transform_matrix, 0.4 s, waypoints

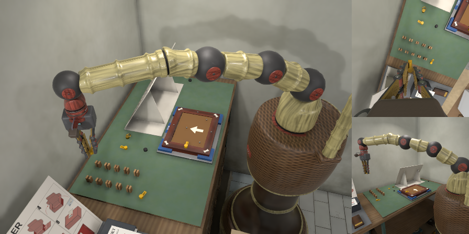R 845 176 269, 1 0 -100, -100 -4 -1, 13. Base. Camera 576 845 1035, -3 -72 -69, -100 7 -3
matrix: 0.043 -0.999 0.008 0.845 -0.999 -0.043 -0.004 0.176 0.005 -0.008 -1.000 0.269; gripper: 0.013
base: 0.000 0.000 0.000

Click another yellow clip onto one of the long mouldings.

matrix: 0.120 -0.993 0.002 0.814 -0.993 -0.120 -0.001 0.159 0.001 -0.002 -1.000 0.389; gripper: 0.000
